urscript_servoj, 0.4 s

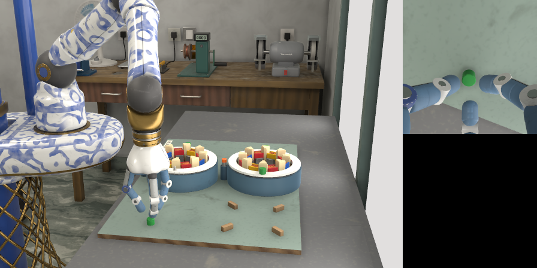R joints 26 49 -43 96 42 52 -71, 340 -409 53, 0 1 -100, 97 -26 0, 24, tips 0 -20 147, 17 10 147, -17 10 147. Torso joints 525. Base. Camera 421 -1359 528, 3 95 -31, 100 -4 -1
servoj([0.4528, 0.8611, -0.7503, 1.6755, 0.7253, 0.9081, -1.2404])
rq_move(212)
set_thumb([0.000, -0.020, 0.147])
set_index([0.017, 0.010, 0.147])
set_middle([-0.017, 0.010, 0.147])
set_torso([0.525])
set_base([0.000, 0.000, 0.0000])

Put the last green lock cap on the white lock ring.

servoj([0.4560, 0.8696, -0.7397, 1.6805, 0.7352, 0.8877, -1.2463])
rq_move(213)
set_index([0.017, 0.009, 0.147])
set_base([0.000, 0.000, 0.0001])
